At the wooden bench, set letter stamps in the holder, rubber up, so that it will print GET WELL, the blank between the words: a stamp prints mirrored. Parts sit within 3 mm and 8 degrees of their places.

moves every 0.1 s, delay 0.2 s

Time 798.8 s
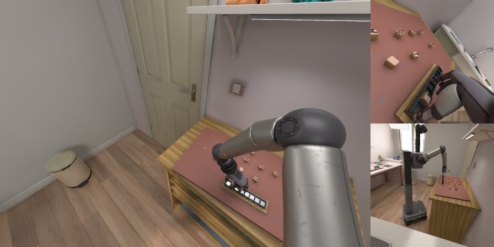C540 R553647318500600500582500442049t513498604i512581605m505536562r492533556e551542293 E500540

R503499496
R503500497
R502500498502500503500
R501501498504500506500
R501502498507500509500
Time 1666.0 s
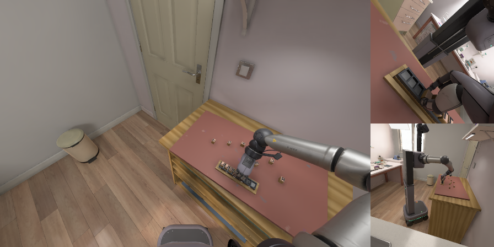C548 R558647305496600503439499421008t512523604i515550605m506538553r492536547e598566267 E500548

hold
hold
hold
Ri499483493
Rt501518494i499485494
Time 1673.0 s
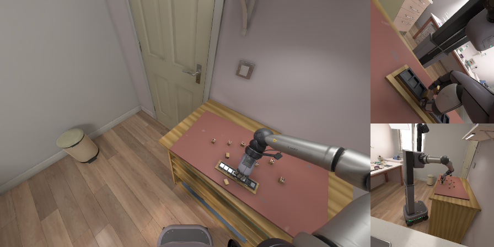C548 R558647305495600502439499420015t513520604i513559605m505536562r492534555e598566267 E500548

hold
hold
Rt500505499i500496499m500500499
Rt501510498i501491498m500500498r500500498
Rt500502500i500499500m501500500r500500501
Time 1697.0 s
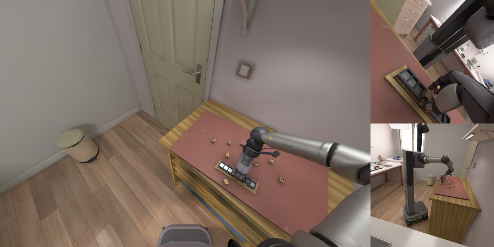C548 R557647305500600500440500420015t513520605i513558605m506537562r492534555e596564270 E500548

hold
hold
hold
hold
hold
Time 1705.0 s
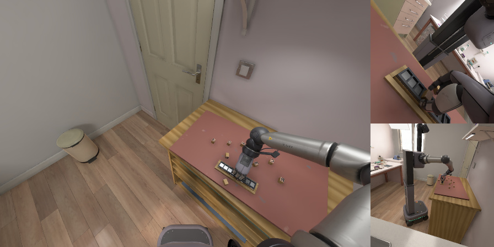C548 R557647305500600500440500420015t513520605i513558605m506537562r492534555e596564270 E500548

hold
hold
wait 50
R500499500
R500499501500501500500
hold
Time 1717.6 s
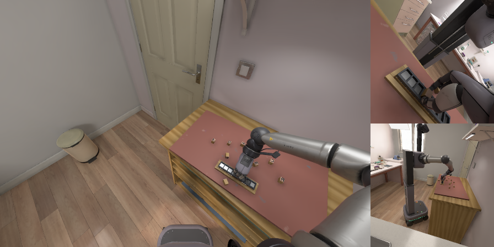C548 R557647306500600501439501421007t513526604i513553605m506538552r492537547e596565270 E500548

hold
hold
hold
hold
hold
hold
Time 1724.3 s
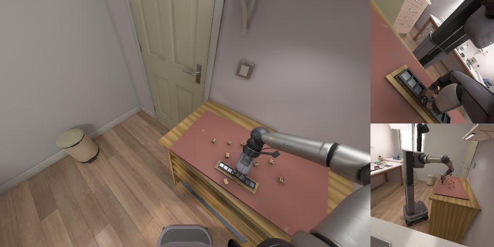C548 R557647306500600500439500421009t513524604i513555605m505536558r492534552e596564270 E500548

Rt500499500i500501500m500500505r500499504
hold
Rm500500502
Rm500501501
hold
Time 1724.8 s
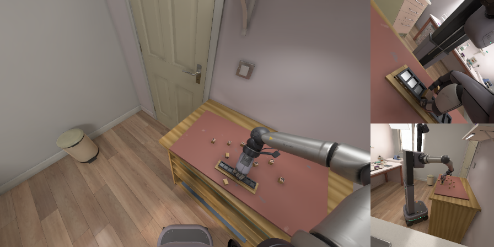C548 R558647306500600500439500421014t512521604i513558605m505536561r492534555e596564270 E500548

Ri500501500
Rt501505499i501496499
Rt501509499i501492499m500500498r500500498
Rt501509498i501492499m500500497
Rt500506499r500500497
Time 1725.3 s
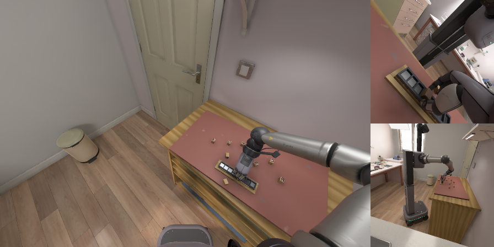C548 R557647306500600500439500421014t512521604i513559605m505537562r492534555e596564270 E500548

Rt499498500i499502500m500500497
Rt499496501i499503501m500500499r500501498
Rr500501500
Rt500497500i500501500m500500502r500500503
hold
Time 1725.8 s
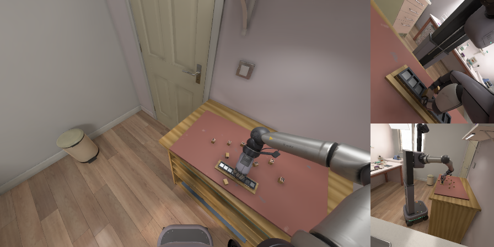C548 R558647306500600500439500421011t512524604i513557605m505537558r492534552e596565270 E500548

Rm500500502
Rm500500502r500500501
hold
Rm500500502
hold
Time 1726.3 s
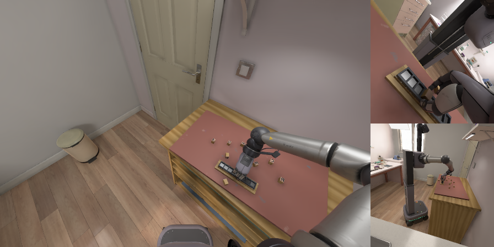C548 R558647306500600500439500421014t512521604i513558605m505537560r492534555e596564270 E500548

hold
hold
hold
hold
Ri500501500
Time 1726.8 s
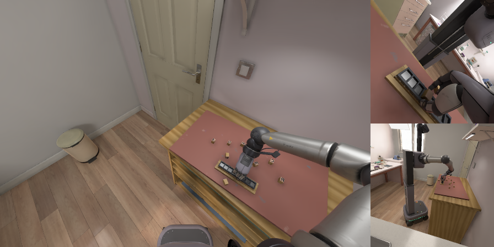C548 R557647306500600500439500421015t512520604i513558605m505537562r492534555e596565270 E500548

Rt501506499i501494499m500500499
Rt501509498i501491498m500500497r500500498
Rt501510498i501490498
Rt500497501i499503501m500500501r500500501
hold
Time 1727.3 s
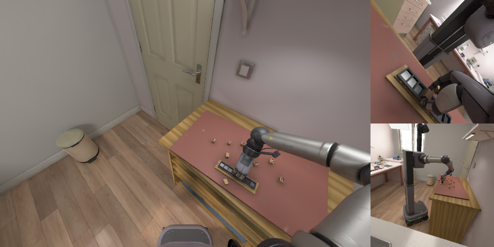C548 R558647306500600500439500421009t513524604i514555604m505537561r492534555e596564270 E500548

Rt499495501i499504501
Ri500501500
Rt500499500
hold
hold
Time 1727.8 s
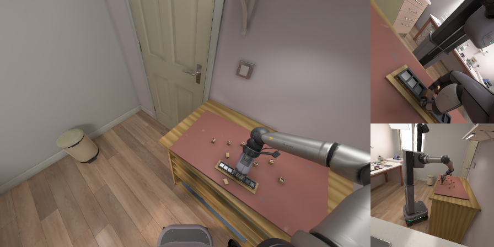C548 R557647306500600500439500421014t512521604i513558606m506537562r492534556e596564270 E500548

hold
hold
hold
hold
hold
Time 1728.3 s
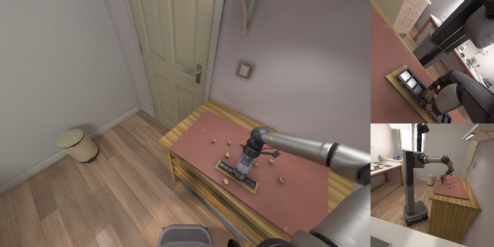C548 R558647306500600500439500421015t512520604i513558605m505537562r492534556e596564270 E500548

hold
hold
hold
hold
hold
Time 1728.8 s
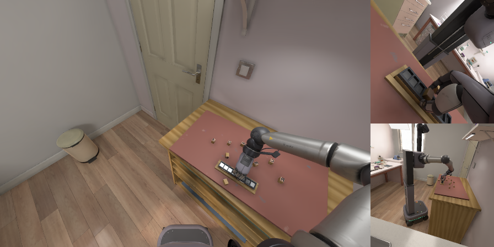C548 R557647306500600500439500421015t512520604i513558605m505537562r492534556e596564270 E500548

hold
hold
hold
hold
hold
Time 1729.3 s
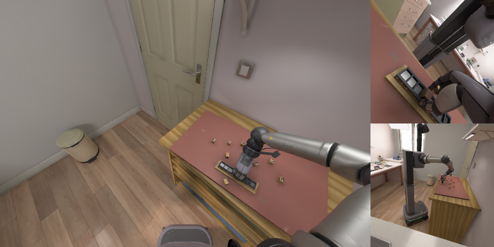C548 R557647306500600500439500421015t513520604i513558605m505537562r492534556e596564270 E500548

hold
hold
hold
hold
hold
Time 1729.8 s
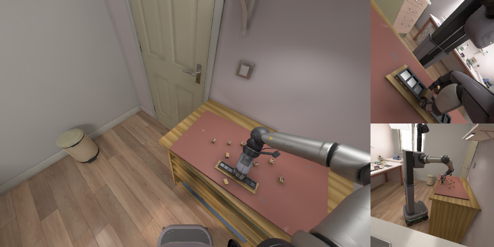C548 R557647306500600500439500421015t513520604i513558605m505537562r492534556e596564270 E500548

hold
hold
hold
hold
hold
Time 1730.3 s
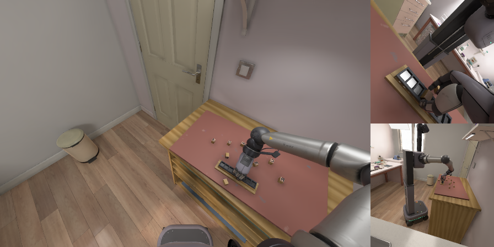C548 R557647306500600500439500421015t513520604i513558605m505537562r492534556e596564270 E500548

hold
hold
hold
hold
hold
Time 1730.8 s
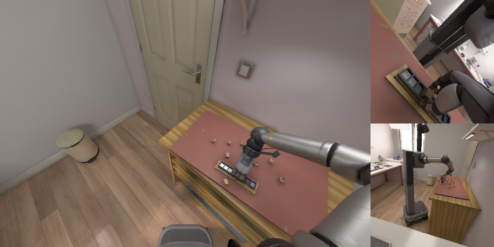C548 R558647306500600500439500421015t513520604i513558605m505537562r492534556e596564270 E500548

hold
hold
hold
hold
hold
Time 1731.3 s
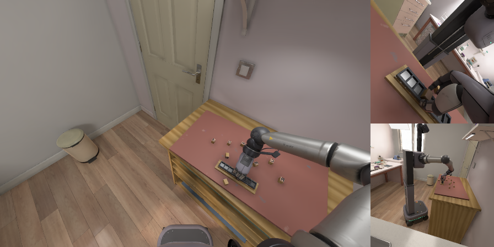C548 R558647306500600500439500421015t513520604i513558605m505537562r492534556e596564270 E500548

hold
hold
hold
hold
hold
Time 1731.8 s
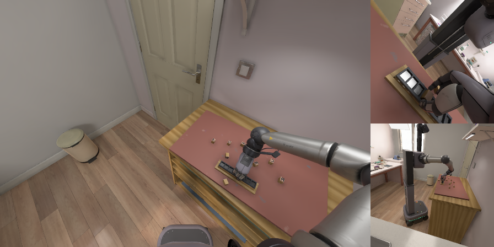C548 R557647306500600500439500421015t513520604i513558605m505537562r492534556e596564270 E500548

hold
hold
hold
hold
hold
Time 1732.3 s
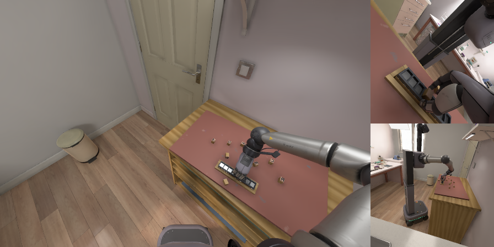C548 R557647306500600500439500421015t513520604i513558605m505537562r492534556e596565270 E500548

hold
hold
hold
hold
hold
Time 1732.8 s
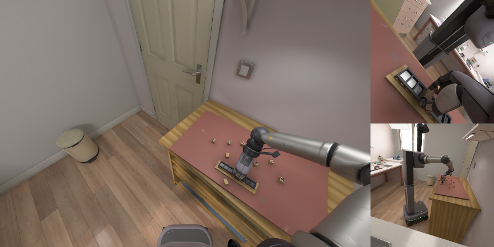C548 R557647306500600500439500421015t513520604i513558605m505537562r492534556e596564270 E500548

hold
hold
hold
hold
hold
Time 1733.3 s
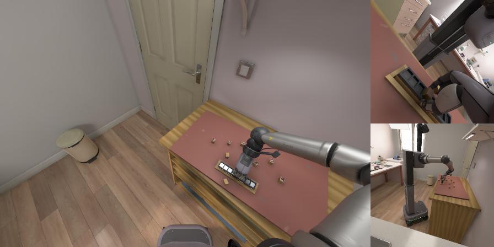C548 R557647306500600500439500421015t513520604i513559605m505537562r492534556e596564270 E500548

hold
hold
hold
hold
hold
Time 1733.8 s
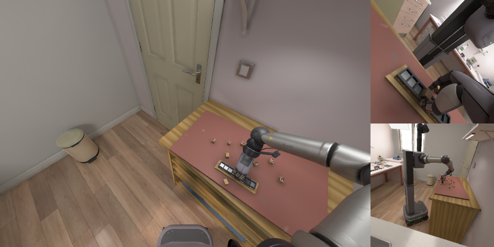C548 R558647306500600500439500421015t513520604i513558605m505537562r492534556e596564270 E500548

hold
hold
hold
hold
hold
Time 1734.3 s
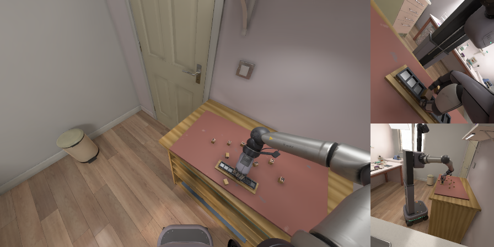C548 R557647306500600500439500421015t513520604i513559605m505537562r492534556e596564270 E500548

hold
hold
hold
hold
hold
